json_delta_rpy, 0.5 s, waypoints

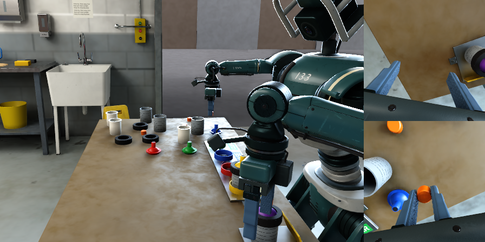R 250 -585 77, 0 0 -100, -29 -96 0, 23. L 331 406 158, 2 3 -100, -56 -83 -3, 82. Base. Camera 509 903 490, -8 -95 -29, -100 8 1

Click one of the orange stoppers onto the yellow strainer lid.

{"right": {"position": {"x": 28.3, "y": 188.0, "z": 52.8}, "rotation": {"roll": 0.3, "pitch": 0.2, "yaw": 12.9}, "grip": 0.00}, "base": {"forward": -0.1, "left": -0.1, "turn_left": 0.0}}
